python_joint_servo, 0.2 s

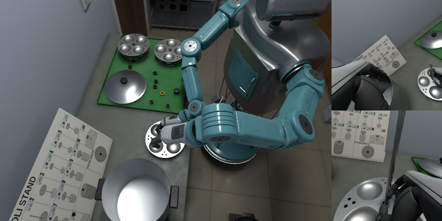R joints 83 -13 -98 63 -151 81 -36, 587 129 25, 39 39 -84, 71 -70 0, 8, tips 18 31 107, 18 61 108, 6 45 63. L joints 120 37 -74 50 95 -94 -7, 604 301 368, -14 -3 -99, -88 45 11, 96, tips 15 12 123, 21 -106 124, 4 -106 125. Torso joints 282. Base. Camera 717 536 989, -17 -49 -86, -93 36 -2
right.servo_j([1.443, -0.230, -1.718, 1.106, -2.632, 1.410, -0.630])
right.gripper.move(0.008)
right.move_thumb(0.018, 0.031, 0.107)
right.move_index(0.018, 0.061, 0.108)
right.move_middle(0.006, 0.045, 0.063)
left.servo_j([2.088, 0.641, -1.286, 0.877, 1.662, -1.633, -0.127])
left.gripper.move(0.096)
left.move_thumb(0.015, 0.012, 0.123)
left.move_index(0.021, -0.106, 0.124)
left.move_middle(0.004, -0.106, 0.125)
torso.move(0.282)
base.move(0.000, 0.000, 0.000)

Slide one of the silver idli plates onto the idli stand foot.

right.servo_j([1.441, -0.231, -1.720, 1.106, -2.634, 1.411, -0.627])
right.gripper.move(0.000)
right.move_thumb(0.017, 0.033, 0.105)
right.move_index(0.019, 0.057, 0.106)
right.move_middle(0.006, 0.044, 0.064)
